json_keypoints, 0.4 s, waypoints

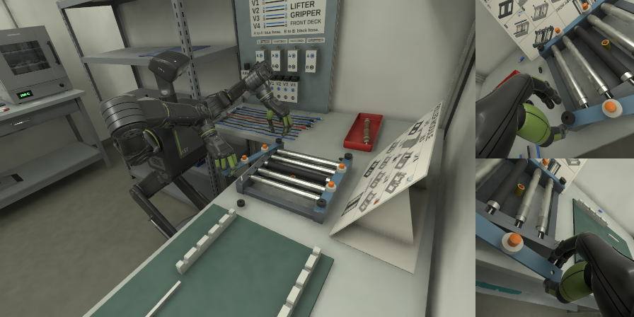R 346 -70 62, 5 -6 -100, 97 -23 7, 23, tips 15 29 124, 24 67 125, 6 67 125, -10 40 62, -21 39 56. L 412 197 111, 0 0 -100, -100 -2 0, 34, tips 15 -22 124, 24 -71 126, 6 -71 125, -10 -40 66, -21 -39 59. Base. Camera 838 -599 552, -54 66 -52, 81 58 -11
{"right": {"points": [339.4, -62.8, 181.7, 325.2, -64.6, 60.7, 366.7, -74.7, 63.5], "thumb": [15.1, 29.2, 123.6], "index": [23.9, 66.8, 125.1], "middle": [6.1, 67.0, 124.6], "ring": [-9.7, 40.2, 62.5], "little": [-20.8, 38.9, 56.3]}, "left": {"points": [413.1, 197.5, 231.2, 385.6, 196.8, 111.3, 439.4, 197.7, 111.1], "thumb": [14.7, -22.3, 124.5], "index": [23.5, -71.2, 125.6], "middle": [6.2, -71.1, 125.2], "ring": [-9.7, -40.4, 65.9], "little": [-21.5, -39.2, 59.4]}, "base": [0.0, 0.0, 0.000]}

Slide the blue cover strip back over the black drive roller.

{"right": {"points": [381.5, -62.5, 200.7, 365.9, -71.8, 81.3, 393.6, -75.3, 81.2], "thumb": [17.2, 48.1, 117.3], "index": [22.7, 55.8, 122.1], "middle": [6.1, 56.9, 121.7], "ring": [-9.6, 40.2, 58.4], "little": [-20.6, 38.9, 53.5]}, "left": {"points": [413.8, 197.0, 231.5, 394.6, 177.3, 111.6, 430.9, 217.2, 111.3], "thumb": [14.6, -22.0, 124.5], "index": [23.4, -71.3, 125.7], "middle": [6.2, -71.3, 125.2], "ring": [-9.7, -40.4, 66.0], "little": [-21.3, -39.2, 59.5]}}
